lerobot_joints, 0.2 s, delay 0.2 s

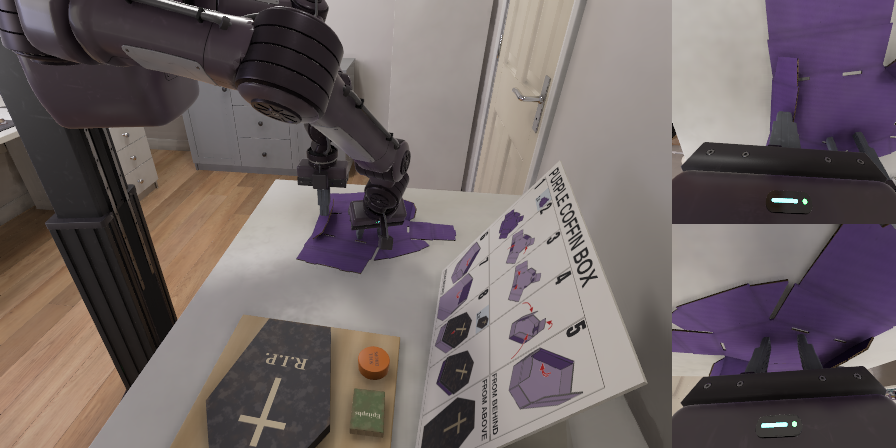R joints 82 22 -125 80 -25 18 56, 481 2 818, -7 53 -84, -99 -13 0, 38. L joints 80 24 -111 103 -67 -15 67, 378 69 843, 0 0 -100, 98 -18 0, 0. Torso joints 792. Base. Camera 388 -748 1320, 2 84 -54, 100 -3 -2
{"right_j1.pos": 81.9, "right_j2.pos": 22.0, "right_j3.pos": -124.9, "right_j4.pos": 79.6, "right_j5.pos": -24.9, "right_j6.pos": 18.0, "right_j7.pos": 56.1, "right_grip.pos": 35, "left_j1.pos": 80.1, "left_j2.pos": 24.3, "left_j3.pos": -111.2, "left_j4.pos": 103.3, "left_j5.pos": -67.3, "left_j6.pos": -14.6, "left_j7.pos": 67.1, "left_grip.pos": 0, "t1.pos": 791.6, "forward.pos": 0.0, "left.pos": 0.0, "turn_left.pos": 0.0}

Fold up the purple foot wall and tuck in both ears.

{"right_j1.pos": 81.2, "right_j2.pos": 21.3, "right_j3.pos": -125.2, "right_j4.pos": 78.7, "right_j5.pos": -24.8, "right_j6.pos": 18.0, "right_j7.pos": 55.9, "right_grip.pos": 35, "left_j1.pos": 79.5, "left_j2.pos": 24.0, "left_j3.pos": -111.5, "left_j4.pos": 101.9, "left_j5.pos": -66.5, "left_j6.pos": -14.8, "left_j7.pos": 66.1, "left_grip.pos": 0, "t1.pos": 790.9, "forward.pos": -0.2, "left.pos": 0.1, "turn_left.pos": 0.0}
